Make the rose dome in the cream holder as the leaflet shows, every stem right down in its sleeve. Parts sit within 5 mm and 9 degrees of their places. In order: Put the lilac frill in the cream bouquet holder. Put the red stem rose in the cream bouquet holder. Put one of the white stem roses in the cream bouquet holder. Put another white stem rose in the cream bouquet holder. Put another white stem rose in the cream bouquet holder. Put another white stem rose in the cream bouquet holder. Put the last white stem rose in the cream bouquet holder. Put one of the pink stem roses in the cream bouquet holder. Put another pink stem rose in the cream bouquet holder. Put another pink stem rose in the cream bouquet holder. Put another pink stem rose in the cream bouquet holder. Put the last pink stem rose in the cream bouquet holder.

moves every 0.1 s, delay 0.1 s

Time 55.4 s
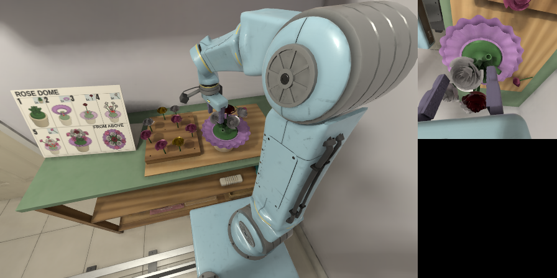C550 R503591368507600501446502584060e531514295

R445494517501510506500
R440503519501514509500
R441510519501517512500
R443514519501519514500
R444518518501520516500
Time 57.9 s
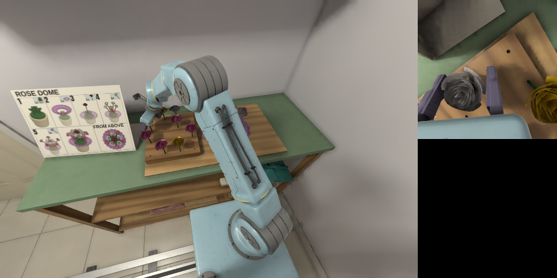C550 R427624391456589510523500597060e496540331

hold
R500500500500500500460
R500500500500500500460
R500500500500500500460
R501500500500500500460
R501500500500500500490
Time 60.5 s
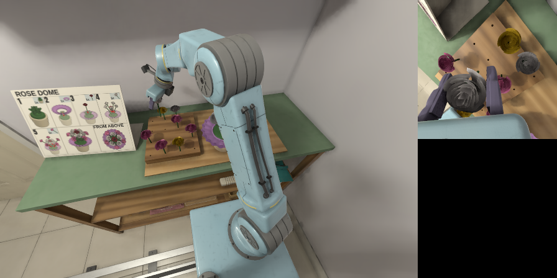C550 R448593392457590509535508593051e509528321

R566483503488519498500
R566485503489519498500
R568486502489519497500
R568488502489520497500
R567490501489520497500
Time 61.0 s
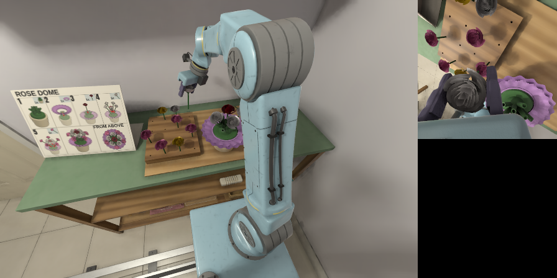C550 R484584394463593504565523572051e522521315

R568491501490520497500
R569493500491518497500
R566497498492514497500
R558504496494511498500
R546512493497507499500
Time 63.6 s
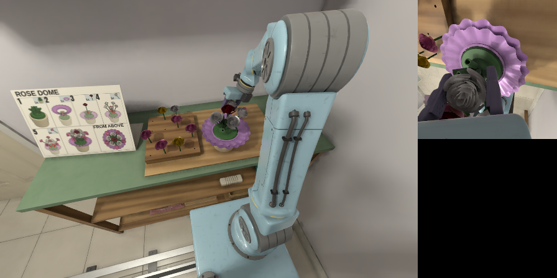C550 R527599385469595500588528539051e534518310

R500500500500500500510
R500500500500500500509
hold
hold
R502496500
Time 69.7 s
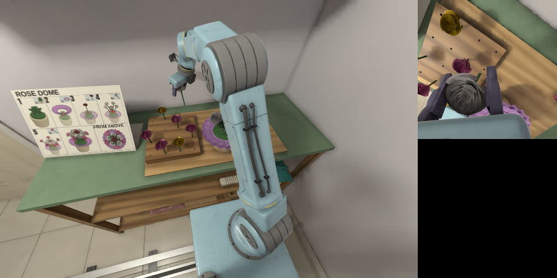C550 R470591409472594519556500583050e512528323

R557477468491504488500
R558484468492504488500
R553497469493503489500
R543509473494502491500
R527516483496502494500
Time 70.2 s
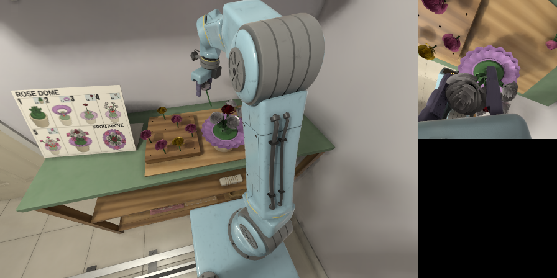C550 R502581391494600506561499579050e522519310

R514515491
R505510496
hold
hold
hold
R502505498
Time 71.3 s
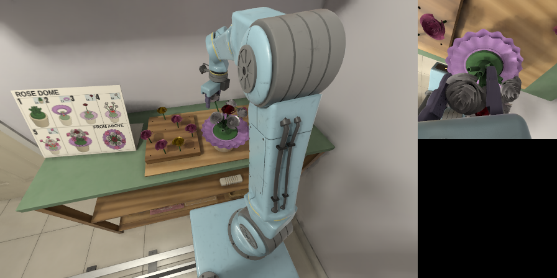C550 R509590386498600504562499578050e525518306

R505513496
R506515495
R506514495
R505511496
hold
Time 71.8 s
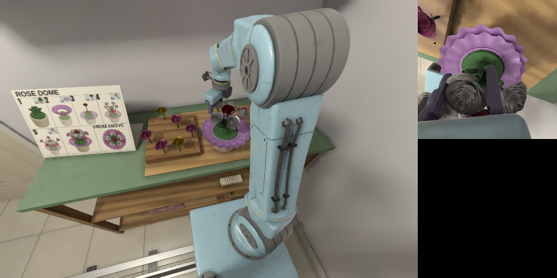C550 R512597384498600504562499578050e526518306

hold
hold
R500500500500500500510
hold
hold
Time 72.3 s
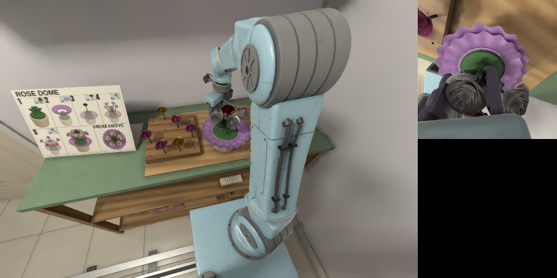C550 R512598383497600504562499578054e526518306

hold
R500496500
R501490501
R500477501
R497463501
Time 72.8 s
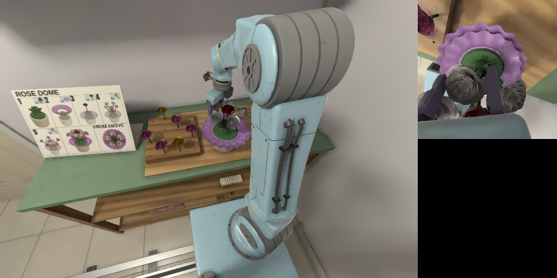C550 R512596383497600504562499578061e526517306

R481464502501499503500
R458483507504498506500
R442505511506498508500
R440521512506498510500
R444531512507498511500
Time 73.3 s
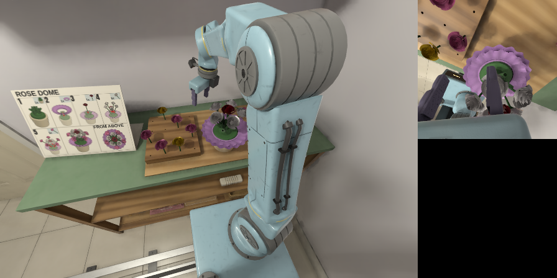C550 R497585386490599509561499579061e524518305

R448538512508498511500
R455542511508498511500
R464544512508498511500
R476537510507498509500
R487526506505499507500
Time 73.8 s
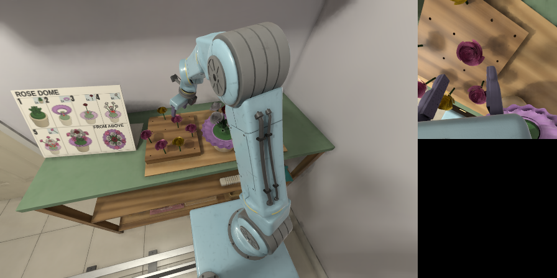C550 R470607393469593522558500582061e515523314

R494515503504499505500
hold
hold
hold
R497510501500501501500
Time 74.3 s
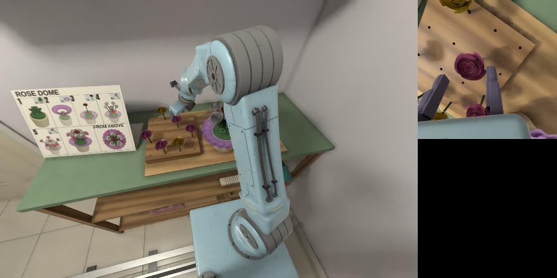C550 R467612394463590525556500583061e514524317

R494520502
R491527505e494511518
R489526506
R491519504
R494510501
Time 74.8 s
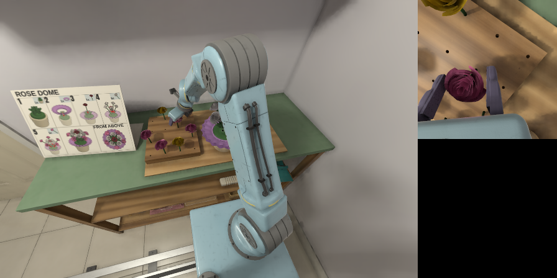C550 R463623396463589525557500582061e511528324

hold
hold
R500500500500500500460
R500500500500500500460
R500500500500500500460
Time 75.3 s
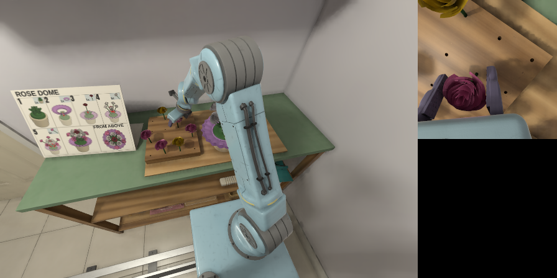C550 R462625396463589526557500582055e510529325

R500500500500500500460
R500500500500500500490
R500500500500500500490
R500499500500500500490
R501495500
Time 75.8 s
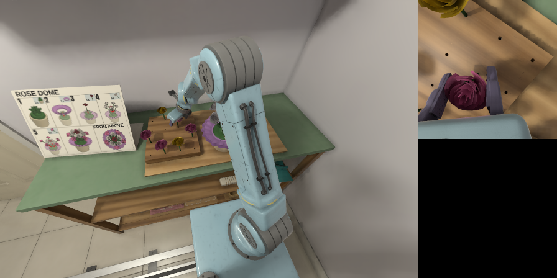C550 R462625396463589525557500582051e510530325

R501490500
R501482500
R500476500
R500474500
R499476500
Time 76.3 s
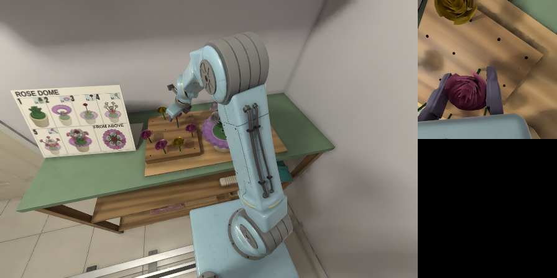C550 R462616396463589526557500582050e511527322

R500485500
hold
hold
hold
hold
R500493500
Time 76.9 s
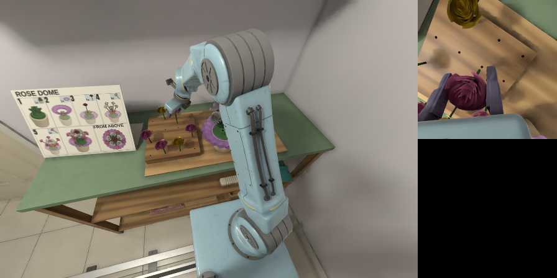C550 R462611396463589526557500582050e512526319

R502484501499500500500
R511473504496502499500
R522468508492504497500
R533470510486507495500e509501508
R539478511481510493500e507507519
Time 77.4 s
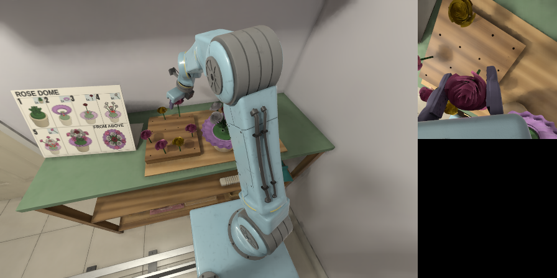C550 R469599398466592519560505579050e514524317

R543485512478511491500
R544488510478511489500
R545490508478512487500
R549491507478512486500
R553494507478513484500e509522536
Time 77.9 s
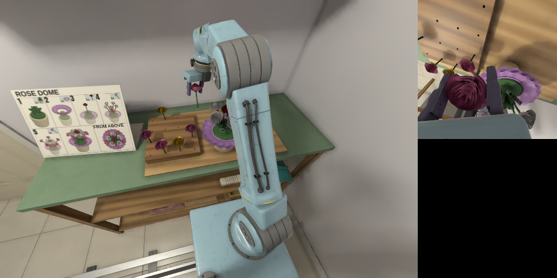C550 R489591403483598491576519562050e516530329

R553500502481512485500e515518530
R550508495485509487500e515510517
R538513489490506491500
R519514487
R506510490
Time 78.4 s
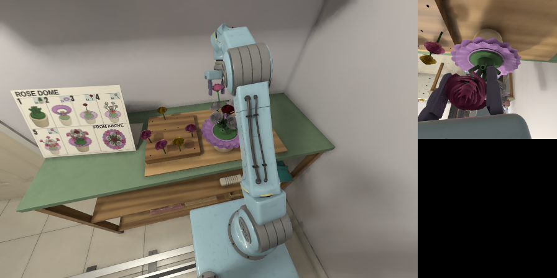C550 R515592402502593463590515541050e522537340

R501504495
hold
hold
hold
R501503496
R502506493
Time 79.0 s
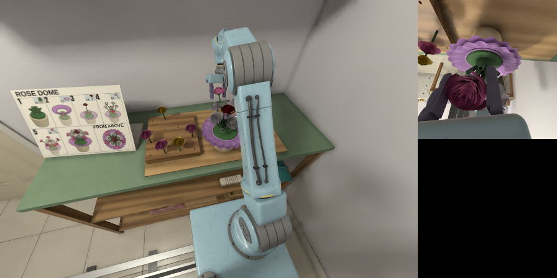C550 R517595400502593462590514540050e522535339

R502507492
R502507493
R502507493
R502507492
R502510490
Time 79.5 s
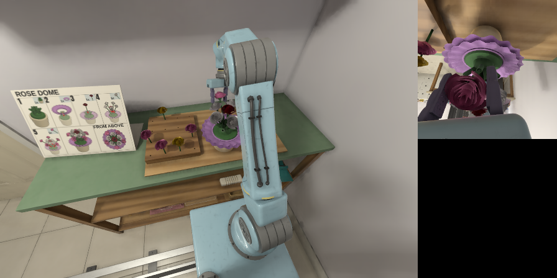C550 R518598396502593462590514540050e522533336

R504512488
R503511489
R502508492
R501504496
hold
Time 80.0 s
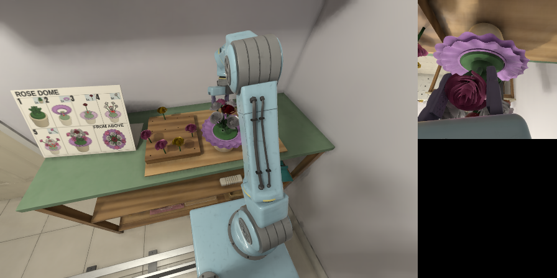C550 R519604391502593462590514540050e522531333

hold
R500500500500500500510
hold
hold
hold
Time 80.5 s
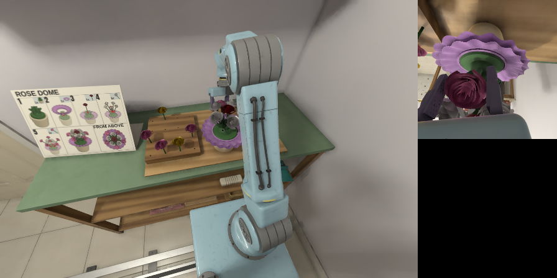C550 R519604390502593462590514540061e522531332

R501499501
R502494503
R501486507
R498471512
R491461513500499501500
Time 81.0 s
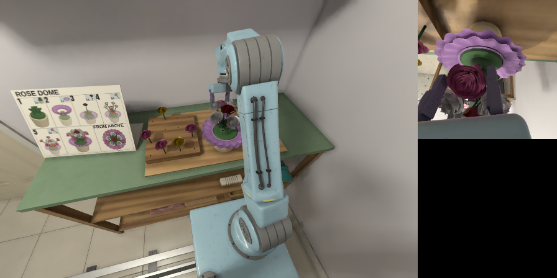C550 R520599392502593462590514540061e523531333

R470466504502496504500
R448478493504493507500
R435493484507489511500
R433505480511485514500
R433513478514483516500
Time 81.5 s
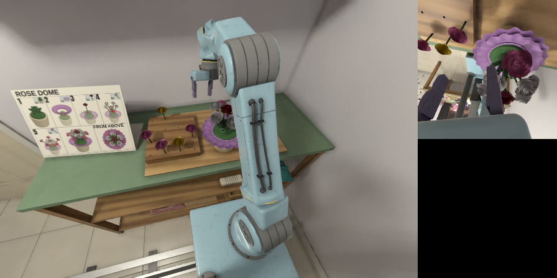C550 R497588390494595469582522553061e519529329

R432516477516481518500
R434519478517481517500
R434521478518480516500
R436524478519481515500
R439525479520482513500
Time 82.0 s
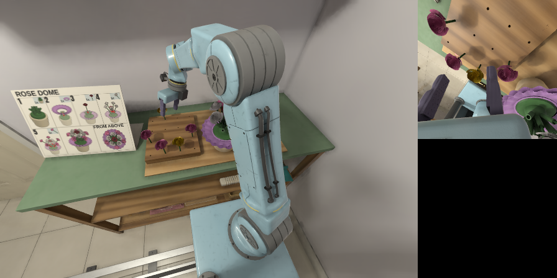C550 R464596380475596490553522582061e514524316

R446527481519484511500
R456527485516486508500e491503501
R473522492511491505500
R485516497506495504500
R494508499503497502500
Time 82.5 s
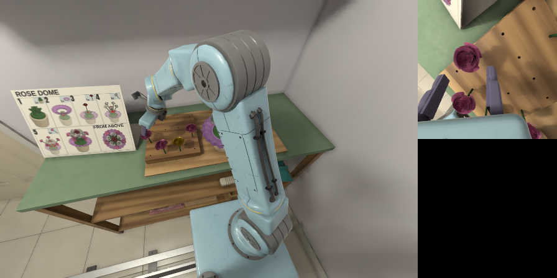C550 R438611371458590510526501597061e509524314

R499503500
hold
hold
R494509501
R487519502
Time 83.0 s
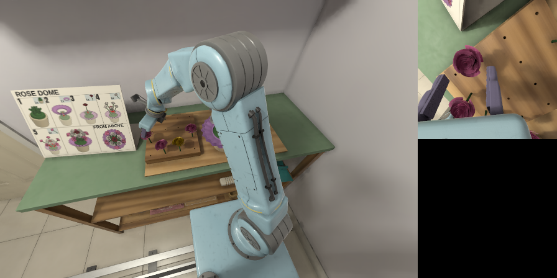C550 R437612371457590511524500597061e508525315

R484526502
R486526502
R490519501
R495510499
hold
